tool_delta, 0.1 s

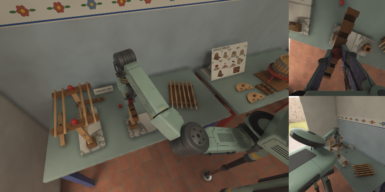R -74 536 425, -1 100 0, 77 0 64, 24. Base. Camera 1590, 0 76 64, 100 0 0

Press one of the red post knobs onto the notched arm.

R501499513500499500491 B500500500
